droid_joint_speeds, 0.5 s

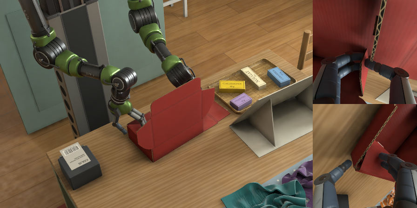R joints -25 2 92 -11 -110 -19, 454 -61 58, 33 18 -93, 66 66 36, 65, tips 0 -40 144, 12 40 145, -12 45 146. L joints -11 9 77 -30 -86 -71, 533 165 26, 17 -19 -97, -4 98 -20, 0, tips 0 6 126, 12 -9 130, -12 -6 129. Torso joints 753. Base. Camera 1532 -592 1293, -63 38 -68, 57 82 -7

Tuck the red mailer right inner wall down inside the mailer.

[-0.02, 0.03, -0.08, -0.18, 0.09, -0.21, 0.53, 0.000, 0.008, 0.002, 0.000, -0.006, 0.004, 0.000, -0.013, -0.002, 0.00, 0.00, 0.00, 0.00, 0.00, 0.00, 1.00, 0.000, 0.000, 0.000, 0.000, 0.000, 0.000, 0.000, 0.000, 0.000, 0.000, 0.000, 0.000, 0.000]
